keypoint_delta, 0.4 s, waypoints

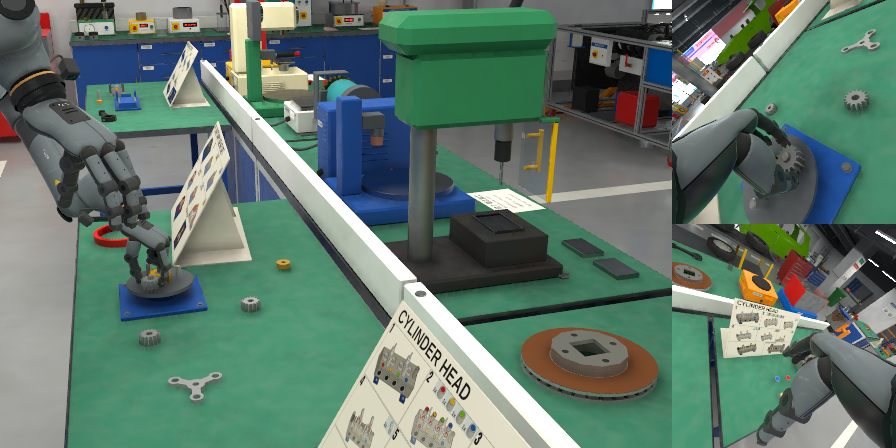R -295 304 910, 0 100 0, 88 0 -48, 96, tips 17 -13 122, 29 106 123, 6 107 125, -18 107 121. L -399 672 1522, -1 100 -1, -99 -1 14, 21, tips 17 -20 123, 26 -70 124, 6 -45 64, -14 -43 57. Base. Camera 1559, 0 34 94, 100 1 0

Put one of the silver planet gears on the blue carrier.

R500500500500500500500500499 L500504500515501497485500501t503483496i498517495m500500500r500500500 B500500500
